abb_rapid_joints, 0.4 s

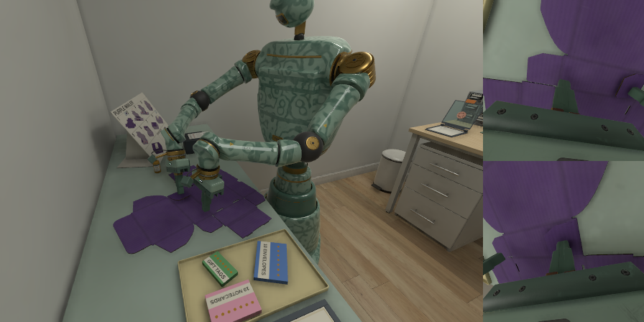R joints 66 23 -76 67 91 -70 61, 581 -93 821, 17 34 -93, 1 -94 -34, 0. L joints 56 6 -48 63 72 -109 74, 574 74 840, 11 -6 -99, 0 -100 6, 0. Torso joints 342. Base. Camera 865 596 1314, -58 -67 -46, -76 65 -1
T_ROB_R: MoveAbsJ [65.8,22.7,-75.9,66.9,91.2,-70.0,60.6], vmax, fine, tool0;
T_ROB_R: g_MoveTo 0.0;
T_ROB_L: MoveAbsJ [56.4,5.6,-48.0,63.1,71.7,-109.2,73.5], vmax, fine, tool0;
T_ROB_L: g_MoveTo 0.0;
Set_torso [342.3];
Set_base [0.0,0.0,0.0];

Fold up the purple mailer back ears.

T_ROB_R: MoveAbsJ [65.7,22.6,-75.9,66.5,91.0,-69.7,60.2], vmax, fine, tool0;
T_ROB_R: g_MoveTo 0.2;
T_ROB_L: MoveAbsJ [54.4,14.4,-48.2,70.6,69.9,-113.8,73.7], vmax, fine, tool0;
Set_base [0.1,-0.2,0.0];
